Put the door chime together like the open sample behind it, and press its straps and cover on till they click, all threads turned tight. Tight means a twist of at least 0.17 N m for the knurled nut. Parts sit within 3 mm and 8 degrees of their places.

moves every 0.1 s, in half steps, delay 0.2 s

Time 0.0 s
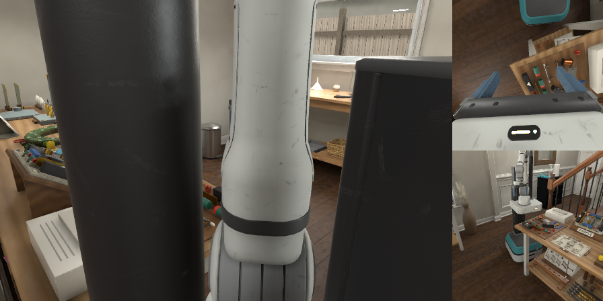C519 R519550412500600500409500458110e511461325

hold
B499500496
B496500486
B492500471
B487500453
R503500500 B483501436
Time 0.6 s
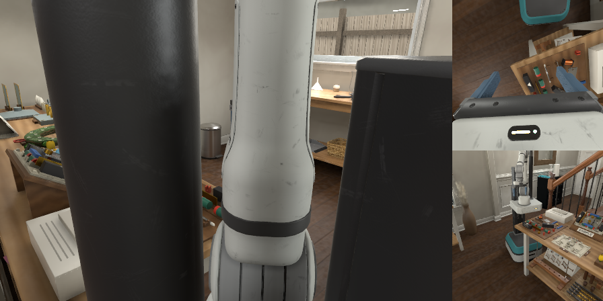C519 R521550411500600500409500459110e512461324

B480501420
B478501408
R502500499 B477501399
B476502390
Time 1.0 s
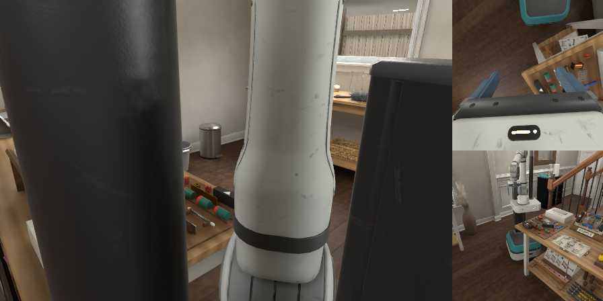C519 R538550402500600500404500472110e516461317

R503500500500502500500 B477502388
B477503390
B480503395
R498500501 B482504403
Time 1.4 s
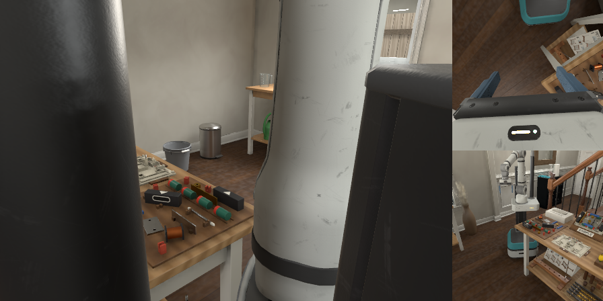C519 R560550386500600501400500494110e521461308

B485504418
B489504434
B493505452
R498500501500498500500 B497505470
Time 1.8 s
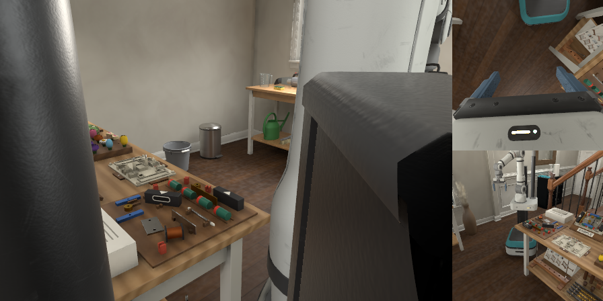C519 R576550371500600501401500512110e524461301

R497500503 B504506479
B511506476
B519505464
B526504448
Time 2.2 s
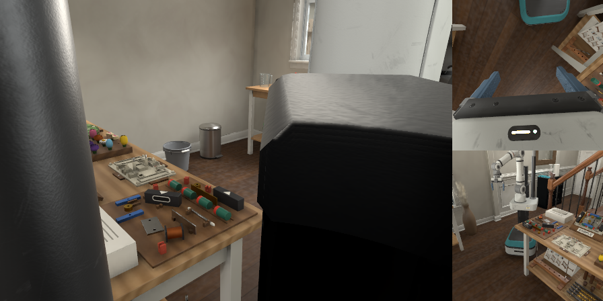C519 R579550371500600501401500515110e525461303

B534503430
R503502500 B540501413
B546499400
B551497390
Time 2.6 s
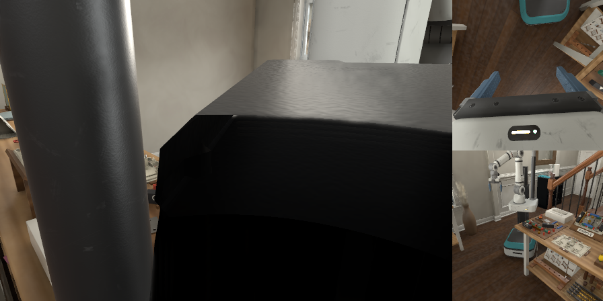C519 R588550379500600501402500522110e528461315

R500498500500502500500 B556495383
R503500500 B558494378
B558493377
B559490379
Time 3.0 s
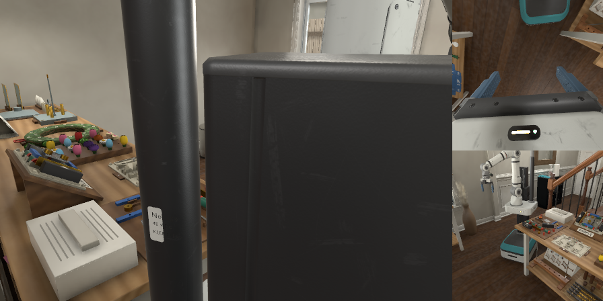C519 R609550385500600501409500541110e538461334

B558488388
B553490397
B550487409
B547484431
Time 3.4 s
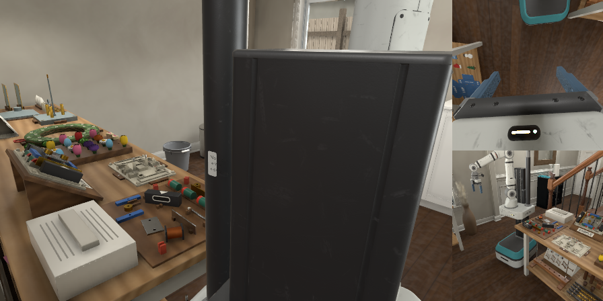C519 R634550384500600501423500564110e552461353

R506504500 B539486444
R490496501 B531485459
R498498501500498500500 B525482478
B517482486
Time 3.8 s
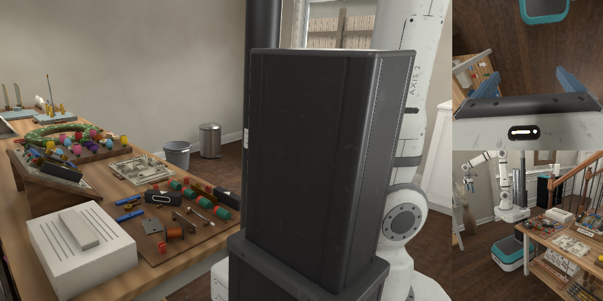C519 R651550380500600501437500577110e565461365

R494498502 B510482495
R496498498
R500500497
hold
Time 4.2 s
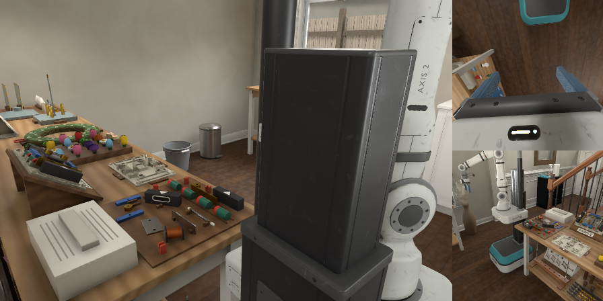C519 R656550380500600501439499579110e570461368

hold
B500500500
B502500503
B506500507
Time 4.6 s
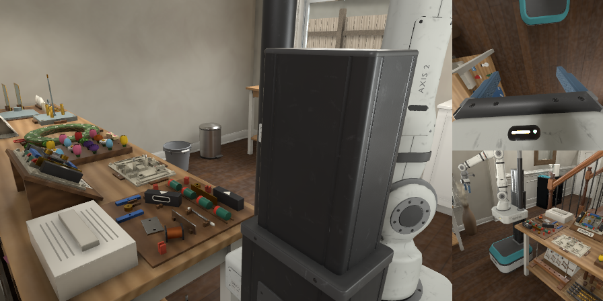C519 R656550380500600501439499579110e569461368

B512500515
B516500525
B520501536
B525501546
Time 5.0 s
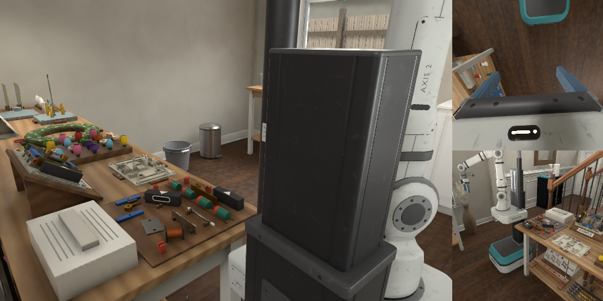C519 R660550384500600501437499578110e573461371

R500500503 B530502555
B534503564
B537503572
B541505579
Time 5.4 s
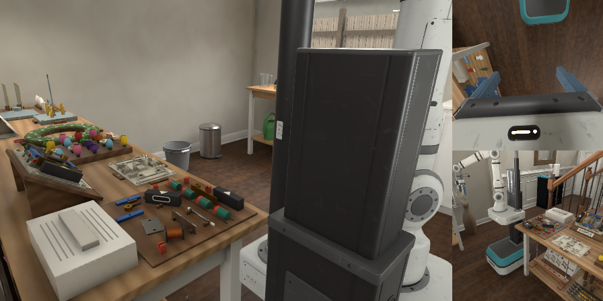C519 R666550402500600501430499572110e580461379

B545506585
B548507591
R500500503 B551508594
B553509597
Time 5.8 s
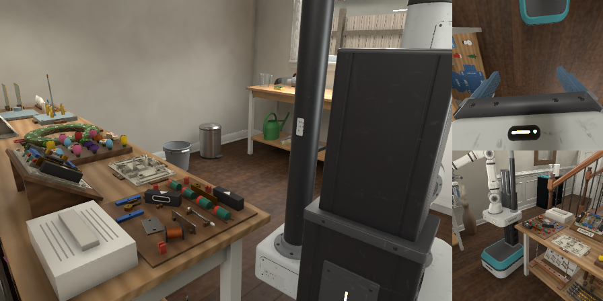C519 R672550431500600501420499559110e590461394

B556510596
B557510595
B559512594
R497500503 B561513591
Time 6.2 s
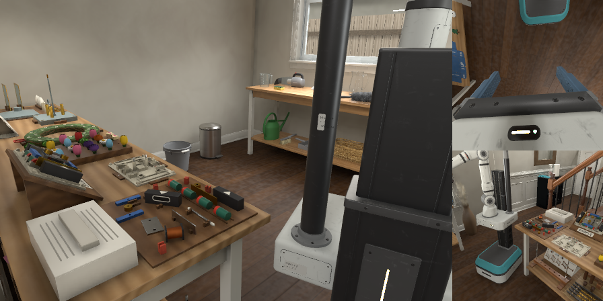C519 R671550465500600501409499542110e600461415

B558510585
B559513583
B561515578
B558511576
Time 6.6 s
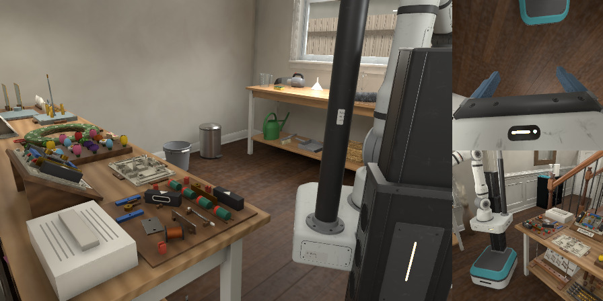C519 R658550513500600500401500516110e604461441

B560514572
B560516570
B557512568
B557515567
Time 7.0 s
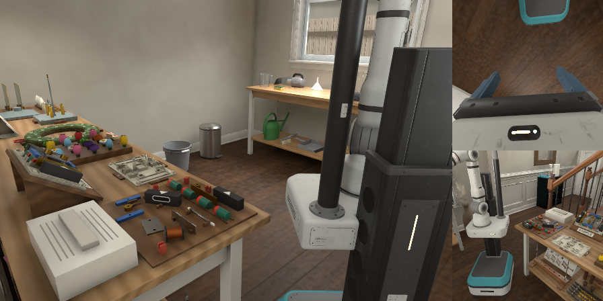C519 R641550547500600500400500494110e603461465

B555516564
B549513562
R510498494 B547516556
B544517550
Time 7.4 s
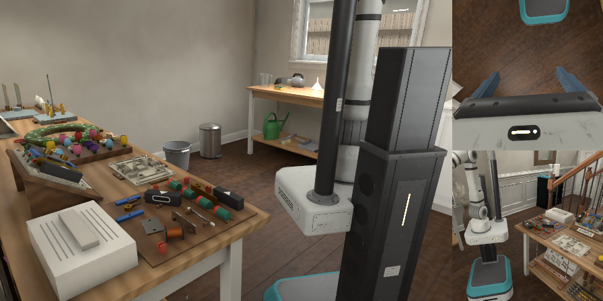C519 R624550571499600500403499477110e599461488

B539516549
B535518544
R497500500 B531519537
B526518533
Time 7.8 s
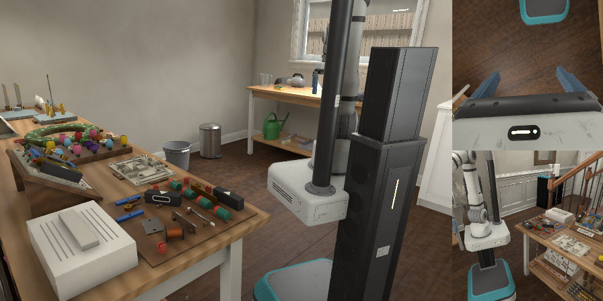C519 R601550593500600500408500461110e591461504

B522519525
B517520518
B512519512
B507520504
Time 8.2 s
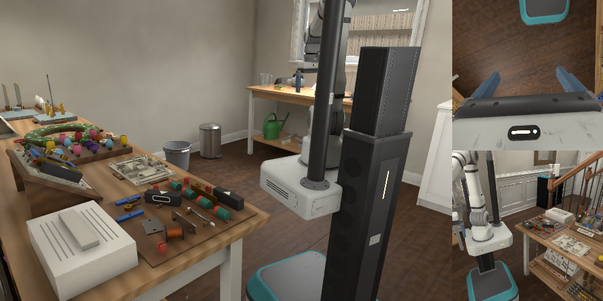C519 R590550601500600500411500454110e586461514

R500500500
B498520497
B496520506
B496520519
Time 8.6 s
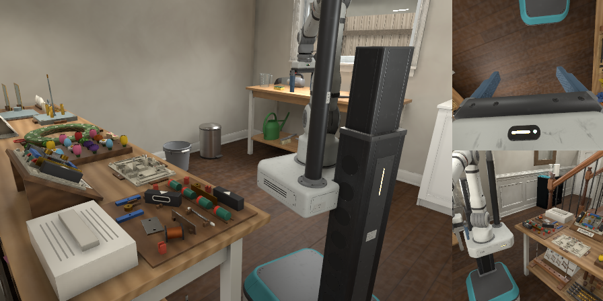C519 R587550604499600500412499452110e585461517

B496520536
R499500498 B496520553
B496520566
B496521577
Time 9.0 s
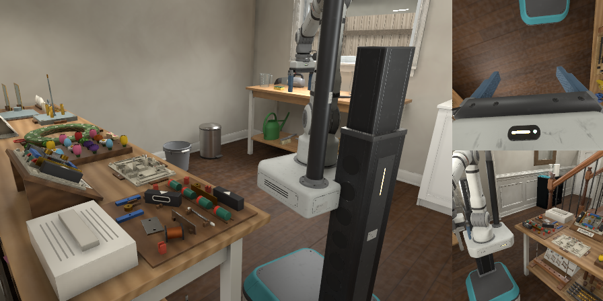C519 R581550604499600500415499447110e584461516

R497500500 B497521587
B497521595
B498521601
B498522605
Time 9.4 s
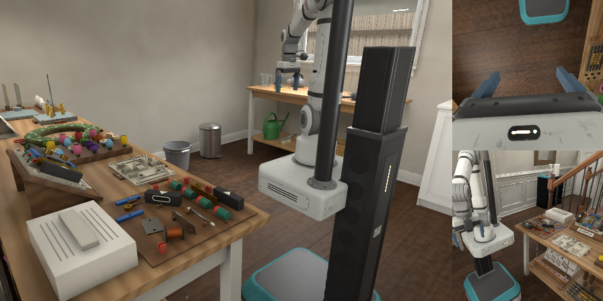C519 R563550600499600500426499433110e582461515

B498523609
R497500500500498500500 B498522608
B499523611
B501525607
